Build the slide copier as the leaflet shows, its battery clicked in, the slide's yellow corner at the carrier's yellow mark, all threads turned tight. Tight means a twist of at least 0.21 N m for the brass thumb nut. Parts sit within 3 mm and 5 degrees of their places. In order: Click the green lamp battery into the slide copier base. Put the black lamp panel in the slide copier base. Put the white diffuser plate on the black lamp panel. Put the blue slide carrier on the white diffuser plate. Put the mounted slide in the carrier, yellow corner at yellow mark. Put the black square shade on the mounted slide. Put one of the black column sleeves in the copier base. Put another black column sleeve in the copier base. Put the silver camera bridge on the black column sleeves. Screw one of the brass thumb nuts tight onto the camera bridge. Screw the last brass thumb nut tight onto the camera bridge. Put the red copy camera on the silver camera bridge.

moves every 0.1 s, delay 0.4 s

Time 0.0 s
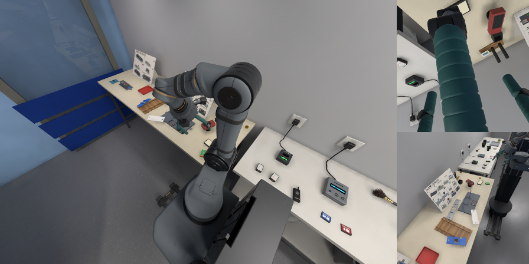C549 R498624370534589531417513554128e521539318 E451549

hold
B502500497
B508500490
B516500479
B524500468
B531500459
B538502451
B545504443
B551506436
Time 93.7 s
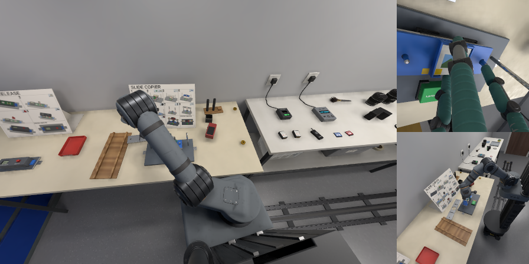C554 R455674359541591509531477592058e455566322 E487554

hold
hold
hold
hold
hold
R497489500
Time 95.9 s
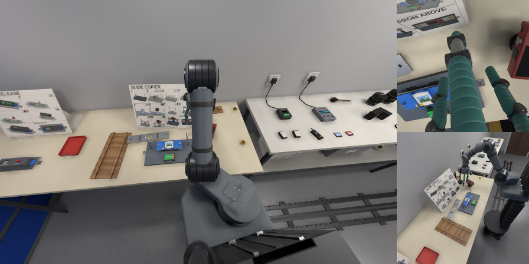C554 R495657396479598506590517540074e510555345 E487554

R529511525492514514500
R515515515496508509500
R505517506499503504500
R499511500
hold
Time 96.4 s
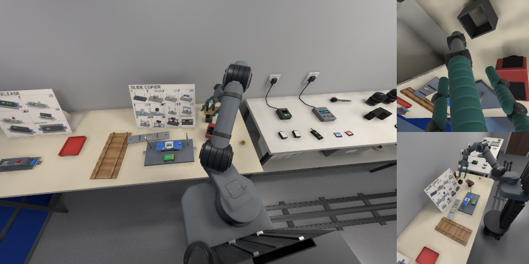C554 R519660416448585503585552499074e541572365 E487554

R499500500
hold
R499502500
R496510501500501500500
R493517501500502500500
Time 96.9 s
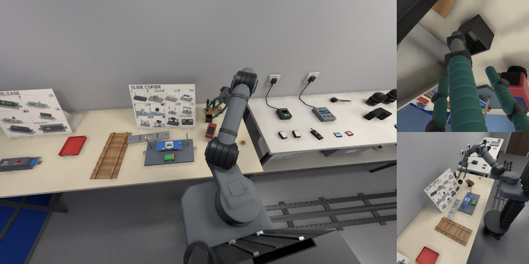C554 R522665419443582504582557494074e545577368 E487554

R491521501
R491521501500501500500
R493516501
R496510501
R498507500
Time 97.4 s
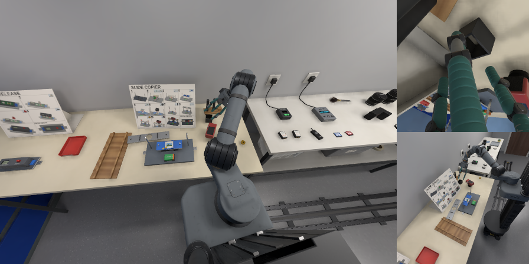C554 R520670419443582505582557493074e543580369 E487554

R498504500
R499502500
hold
hold
hold
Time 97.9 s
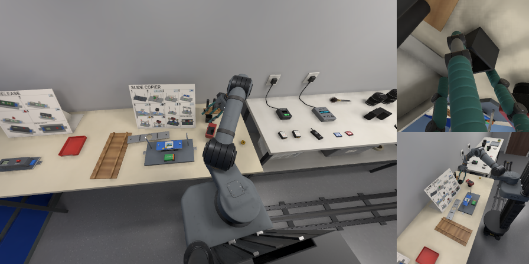C554 R517678420443582505582557492074e542583370 E487554

hold
R499500500500500500476
hold
hold
hold
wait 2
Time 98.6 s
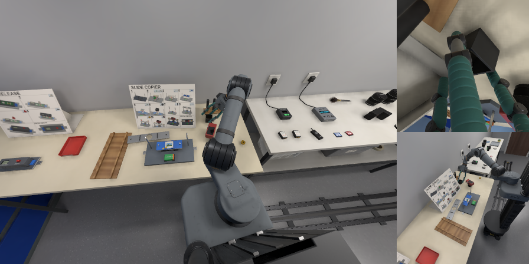C554 R516678420443582505582557492069e542583370 E487554

hold
hold
hold
hold
hold
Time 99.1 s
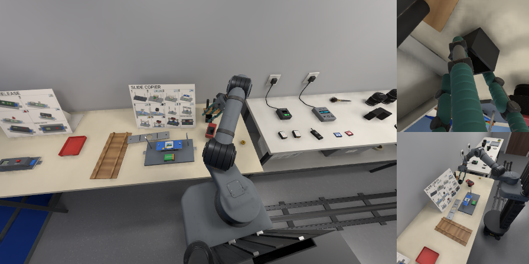C554 R516678420443582505582557492058e542583370 E487554

hold
R500490500
R499478499
R494466494
R487458488500499500500
R477458479499498500500
R467464470499497500500
R460473464499496500500
R457482461499495500500
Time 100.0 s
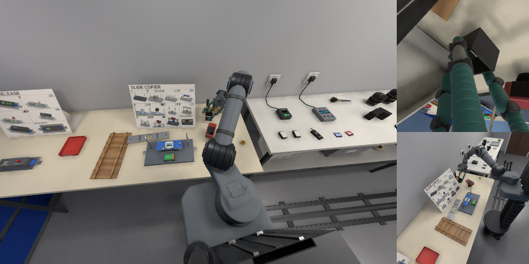C554 R515667418443582506582557492058e538573365 E487554

R456489459499495500500
R455494458499496501500
R455497458499496501500e468488470
R455500459499496500500e469491473
R454502459499496500500
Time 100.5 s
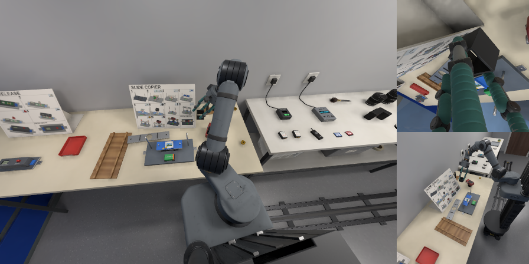C554 R495651401443582504582557497058e522556349 E487554

R456504459499496500500
R457507459499496500500
R458511461500496500500
R463518466500497500500
R471523474500498500500
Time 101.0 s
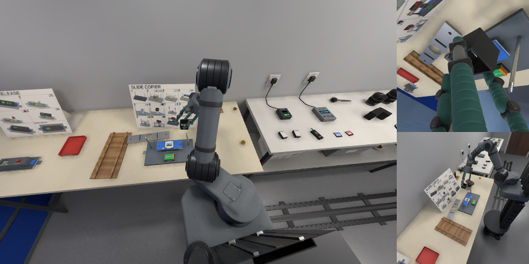C554 R470650378443582499582557502058e505549333 E487554

R484522485
R494518494
R499510499
hold
hold
